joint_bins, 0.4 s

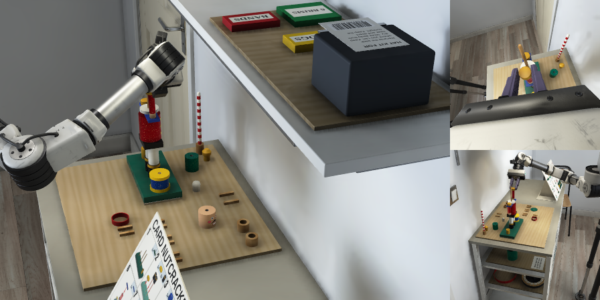R joints 69 79 -68 98 -54 86 -56, 720 -33 299, 1 79 -62, 100 -2 -1, 25. Torso joints 678. Base. Camera 351 -1685 1044, 28 83 -48, 95 -32 -1

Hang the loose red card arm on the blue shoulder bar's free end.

128 127 127 128 127 128 127 51 128 128 128 128
